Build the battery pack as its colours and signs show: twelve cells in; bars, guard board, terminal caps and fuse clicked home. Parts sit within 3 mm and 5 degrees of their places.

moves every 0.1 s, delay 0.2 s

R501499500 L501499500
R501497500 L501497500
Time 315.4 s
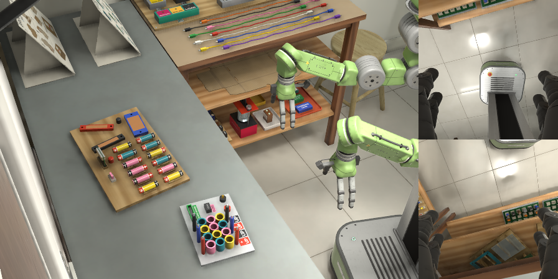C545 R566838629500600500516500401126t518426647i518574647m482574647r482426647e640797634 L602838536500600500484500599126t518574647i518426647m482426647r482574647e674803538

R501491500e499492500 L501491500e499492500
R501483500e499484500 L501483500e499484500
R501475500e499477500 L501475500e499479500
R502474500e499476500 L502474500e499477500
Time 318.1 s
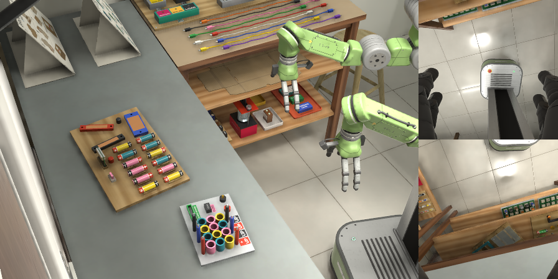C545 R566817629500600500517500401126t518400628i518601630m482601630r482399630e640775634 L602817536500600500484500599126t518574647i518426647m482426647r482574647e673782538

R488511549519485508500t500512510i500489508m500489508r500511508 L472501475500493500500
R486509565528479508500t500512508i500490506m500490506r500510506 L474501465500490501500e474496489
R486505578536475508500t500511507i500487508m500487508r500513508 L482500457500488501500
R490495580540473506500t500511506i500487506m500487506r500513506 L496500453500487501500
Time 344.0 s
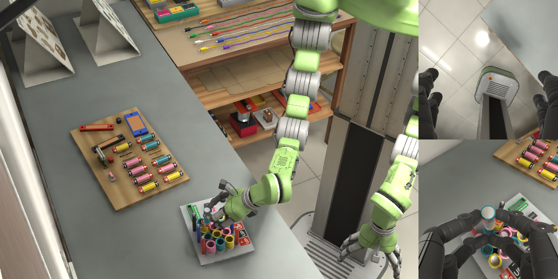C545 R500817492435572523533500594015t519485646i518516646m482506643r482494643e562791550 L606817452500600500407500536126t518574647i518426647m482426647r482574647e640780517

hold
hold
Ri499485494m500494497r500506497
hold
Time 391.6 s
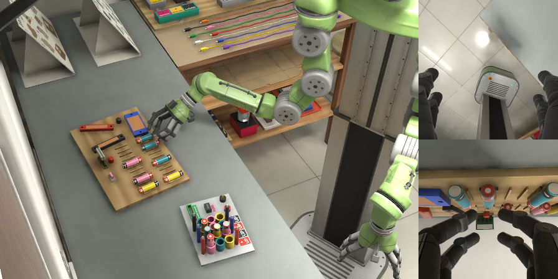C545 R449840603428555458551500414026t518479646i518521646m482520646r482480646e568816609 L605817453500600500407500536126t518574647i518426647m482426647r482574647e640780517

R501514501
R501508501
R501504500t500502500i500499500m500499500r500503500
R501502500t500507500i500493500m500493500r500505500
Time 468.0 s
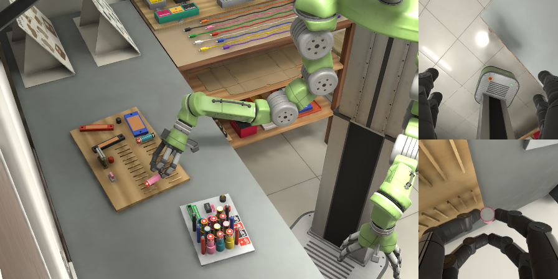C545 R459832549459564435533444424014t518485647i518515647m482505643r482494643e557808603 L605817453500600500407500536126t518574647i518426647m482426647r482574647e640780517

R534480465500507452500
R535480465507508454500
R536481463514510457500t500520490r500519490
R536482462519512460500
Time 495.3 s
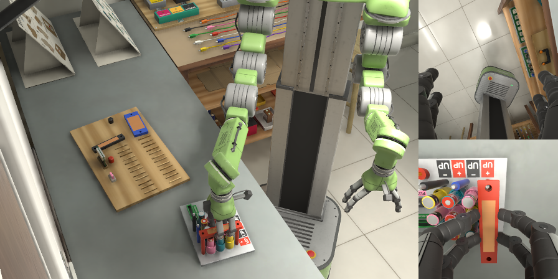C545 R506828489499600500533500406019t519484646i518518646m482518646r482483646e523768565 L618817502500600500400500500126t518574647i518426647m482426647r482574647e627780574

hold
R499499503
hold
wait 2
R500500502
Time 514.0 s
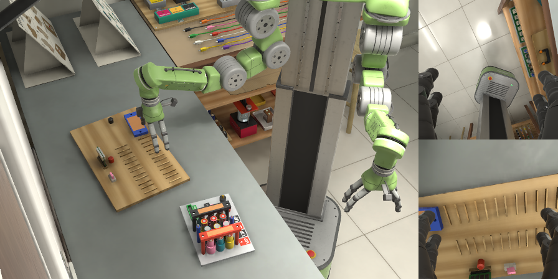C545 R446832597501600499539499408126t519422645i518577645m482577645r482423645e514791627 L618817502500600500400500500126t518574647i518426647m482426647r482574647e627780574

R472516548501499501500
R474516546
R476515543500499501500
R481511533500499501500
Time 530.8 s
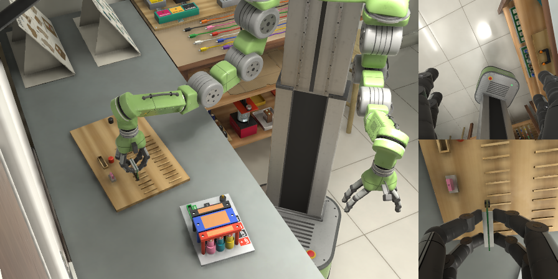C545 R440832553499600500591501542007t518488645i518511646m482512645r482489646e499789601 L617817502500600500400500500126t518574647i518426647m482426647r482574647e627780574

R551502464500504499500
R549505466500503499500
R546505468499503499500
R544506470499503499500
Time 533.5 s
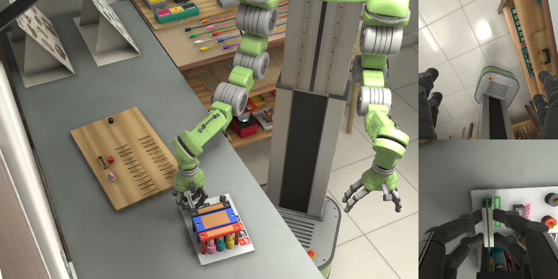C545 R483841523501600500596499529007t518488645i518511646m482512645r482489646e516790591 L618817502500600500400500500126t518574647i518426647m482426647r482574647e627780574

hold
hold
hold
R500503502
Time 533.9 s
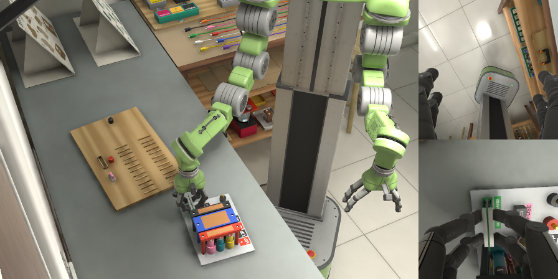C545 R483841523501600500596499529007t518488645i518511646m482512645r482489646e516790591 L618817502500600500400500500126t518574647i518426647m482426647r482574647e627780574

R501506503501500500500
R501510503
R501514504
R502517505501500499500
R502518505
Re500511500
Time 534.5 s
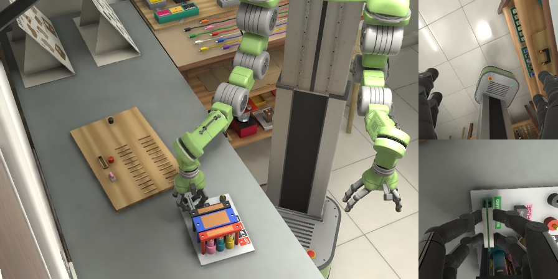C545 R483842523500600500596500529006t518488645i518511646m482512645r482489645e516791591 L618817502500600500400500500126t518574647i518426647m482426647r482574647e627780574

hold
R501515504
R501511504
R500505503
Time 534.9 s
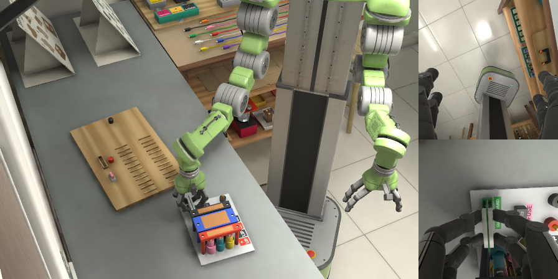C545 R483842523500600500596500529006t518488645i518511645m482512645r482489645e516791591 L618817502500600500400500500126t518574647i518426647m482426647r482574647e627780574

R500500502501500499500
R500496502
R500494502499500500500
R500494502
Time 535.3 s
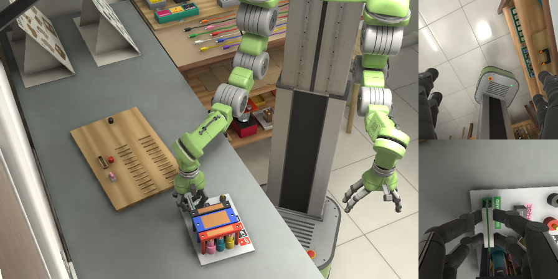C545 R483841523501600501596499529006t518488645i518511646m482512645r482489645e516791591 L618817502500600500400500500126t518574647i518426647m482426647r482574647e627780574

hold
R500494502
hold
Rt500518491i500472484m500473485r500527485
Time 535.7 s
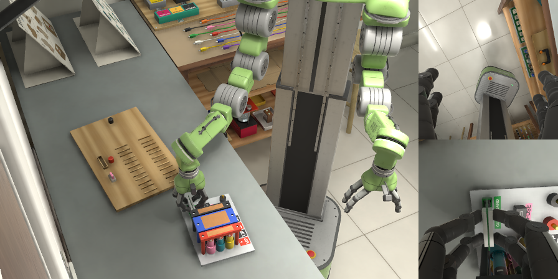C545 R483841523501600500596499529007t518488645i518511646m482512645r482489646e516791592 L617817502500600500400500500126t518574647i518426647m482426647r482574647e627780574

R500496502t500506497i500490496m500490496r500510496
R500498502t500499500i500501500m500501500r500499500
R500499502t500499500i500501500m500501500r500499500
Rt500499500i500501500m500501500r500499500
Rt500498500i500501500m500502500r500499500
R500499501t500495500i500506500m500504500r500495500
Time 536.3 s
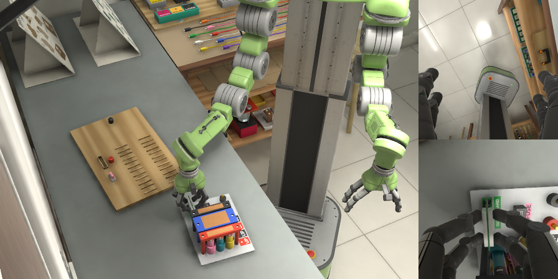C545 R483841523501600500596499529011t518486646i518513647m482514646r482486646e516791592 L618817502500600500400500500126t518574647i518426647m482426647r482574647e627780574

R500495501t500494500i500508500m500505500r500494500
R498489503500501500500t500497500i500506500
R490484509500506501500i500503500
R481483516500513502500t500498501i500502500m500503500r500497500
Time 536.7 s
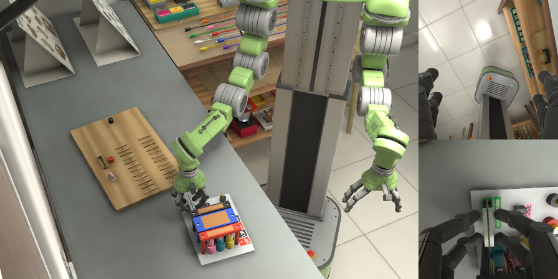C545 R483840523501600500596499529022t518480646i518519647m482518646r482482646e516790592 L617817502500600500400500500126t518574647i518426647m482426647r482574647e627780574

R468486526500521503500
R458490534499527503500
R452493539498530503500
R450495540498532504500
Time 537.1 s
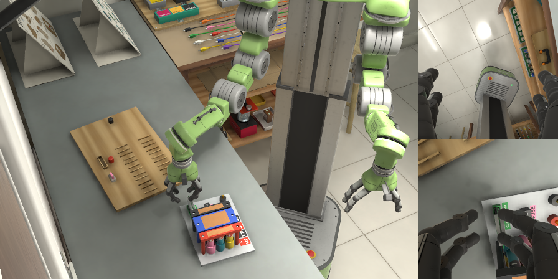C545 R472834531498600500600502506027t518479647i518521647m482521646r482479646e512788597 L618817502500600500400500500126t518574647i518426647m482426647r482574647e627780574

R450497540498532504500
R450498539497532504500
R451499539497532504500
R451500539497532504500
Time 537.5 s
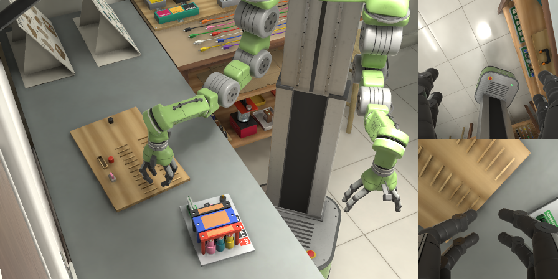C545 R451832547493600498592506461027t518478647i518522647m482521646r482478646e506788604 L617817502500600500400500500126t518574647i518426647m482426647r482574647e627780574

R452502538496531504500
R454504537496530505500
R456508536496528504500
R458510534495527504500
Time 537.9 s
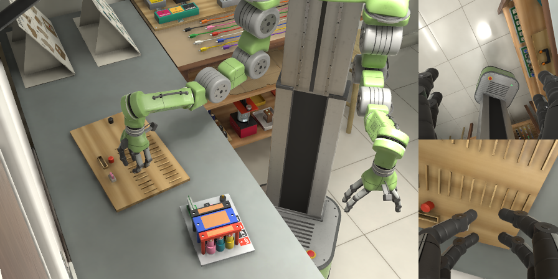C545 R430833563487599498565506424027t518478647i518522647m482521646r482478646e498787609 L617817502500600500400500500126t518574647i518426647m482426647r482574647e627780574

R461511531495526504500
R464511528495523504500
R473508522496517503500
R483505514497512502500
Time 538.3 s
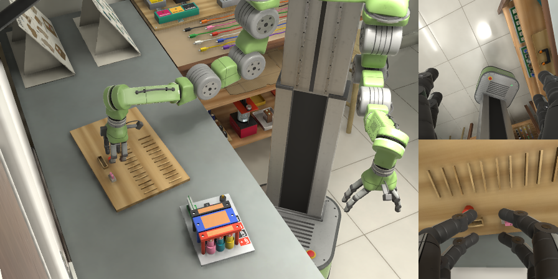C545 R412838576482598497530503405027t518478647i518522647m482521646r482478646e491787613 L617817502500600500400500500126t518574647i518426647m482426647r482574647e627780574

R493502507
hold
hold
hold
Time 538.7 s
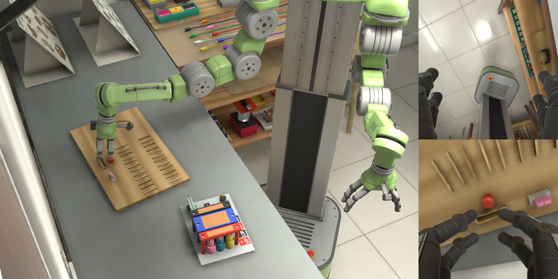C545 R405840582480598496516500401027t518478647i518522647m482521646r482478646e488787615 L617817502500600500400500500126t518574647i518426647m482426647r482574647e627780574

hold
hold
R501499500
R502498500
R502498500
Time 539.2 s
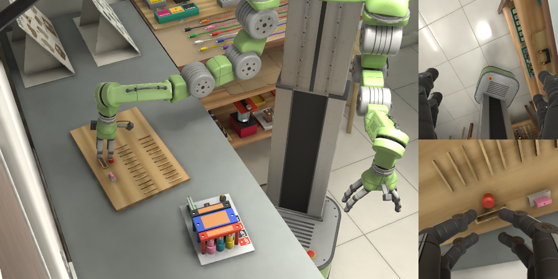C545 R405840581479598496517500401027t518478647i518522647m482521646r482478646e488787615 L617817502500600500400500500126t518574647i518426647m482426647r482574647e627780574

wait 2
R501504501
R502509501
R502515501
R502518501
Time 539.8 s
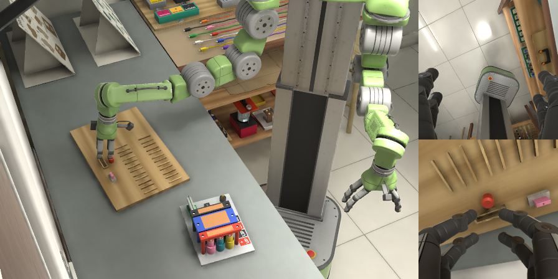C545 R405841581480598496517500401027t518478647i518522647m482521646r482478646e489788615 L617817502500600500400500500126t518574647i518426647m482426647r482574647e627780574

R502515500
R501508500t500503500i500497500m500498500r500502500
R501503501t500509500i500491500m500492500r500508500
Rt500503499i500496499m500497499r500503499
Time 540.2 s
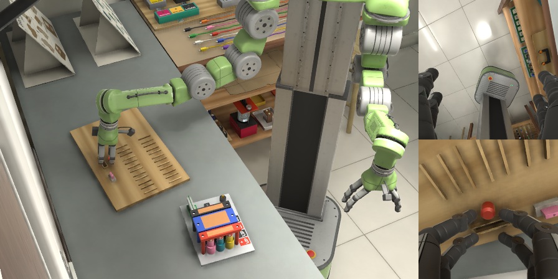C545 R406848581480598496517500401027t518478647i518522647m482521646r482478646e489790615 L617817502500600500400500500126t518574647i518426647m482426647r482574647e627780574

R502500501t500511496i500484494m500484495r500516495
Rt500501500i500499500m500498501r500503501
Rt500499501i500501501m500498502r500502502
Rt501500500i500500501m500502502r500498502
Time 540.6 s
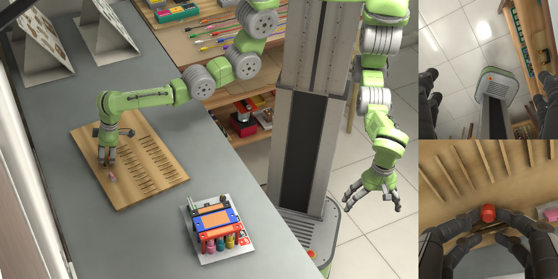C545 R406849581479598496517500401016t518484646i518516646m482512644r482488644e489791615 L617817502500600500400500500126t518574647i518426647m482426647r482574647e627780574

Rt500511495i500483493m500487494r500513494
Rt500521490i500470485m500473485r500527485
Rt500526486i500464478m500468479r500532479
Rt500525487m500474483r500526483
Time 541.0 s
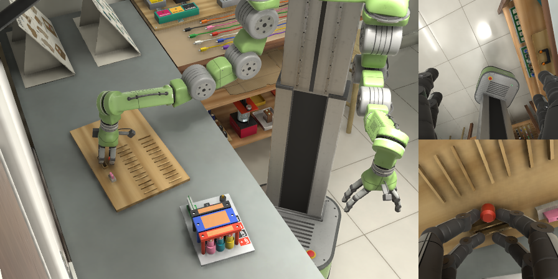C545 R406849581479598496517500401015t518484646i518515646m482507644r482493644e489790615 L617817502500600500400500500126t518574647i518426647m482426647r482574647e627780574

Rt500526487i500465479m500474483r500527483
R502494500500501500500m500474484
R504488499
R513483495500505500500
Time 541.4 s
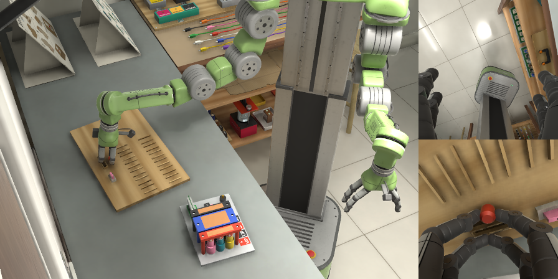C545 R406848581480598497516500401012t518486645i518514645m482505642r482495643e489790615 L617817502500600500400500500126t518574647i518426647m482426647r482574647e627780574

R525481489500509499500
R541485481500515498500
R553489474499520498500
R560493471500523497500
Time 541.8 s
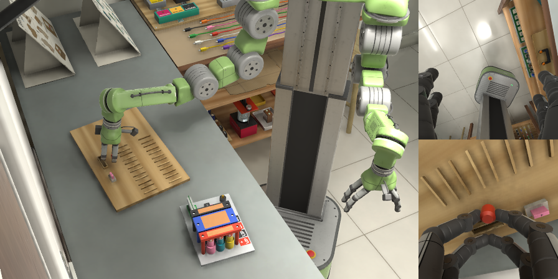C545 R412842578480598498507500400012t518486646i518514645m482505643r482495643e495790614 L617817502500600500400500500126t518574647i518426647m482426647r482574647e627780574

R562494471500523497500
R562496471500523498500
R561498471500524498500
R561499470500524498500
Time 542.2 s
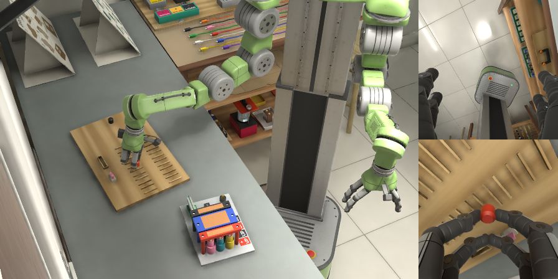C545 R437839566483598504475499403012t518486646i518514645m482505643r482495643e509789612 L618817502500600500400500500126t518574647i518426647m482426647r482574647e627780574

R562499470500524498500
R562499470500524499500
R561499471501524499500
R560501472501523499500
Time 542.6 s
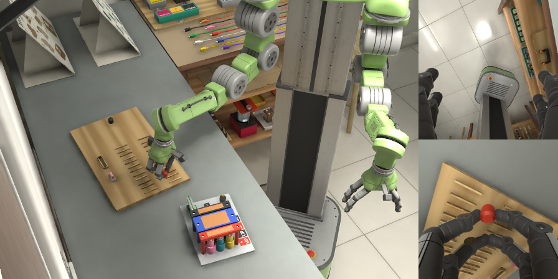C545 R462839554486599509444500417012t518486646i518514645m482505643r482495643e518785609 L617817502500600500400500500126t518574647i518426647m482426647r482574647e627780574

R557501473501522500500
R555502474501521500500
R553502474501520500500
R551503476501520501500
